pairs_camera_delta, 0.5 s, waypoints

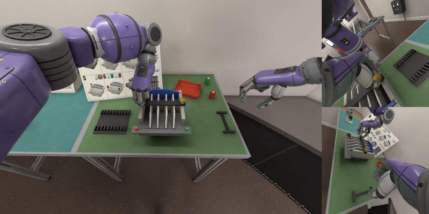R 311 -20 417, 0 65 76, -76 -50 42, 35, tips 15 21 125, 24 72 125, 6 72 125, -10 40 66. L -75 -33 489, 0 65 76, 19 -75 63, 17, tips 12 -30 124, 24 -64 126, 6 -61 124, -10 -43 55. Base. Head 0 50. Camera 503, 0 -64 -76

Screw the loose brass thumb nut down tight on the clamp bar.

R: position x=+0 y=+0 z=+0 grip=+1 thumb thumb_x=+0 thumb_y=+0 thumb_z=+0 ring ring_x=+0 ring_y=+0 ring_z=+0 | L: position x=-2 y=-3 z=-3 rotation rx=+0.0 ry=-8.5 rz=-10.1 grip=+4 thumb thumb_x=+0 thumb_y=+3 thumb_z=+0 index index_x=+0 index_y=-3 index_z=+0 middle middle_x=+0 middle_y=-3 middle_z=+0 ring ring_x=+0 ring_y=+1 ring_z=+0 | base forward=+0 left=+0 turn_left=+0.0
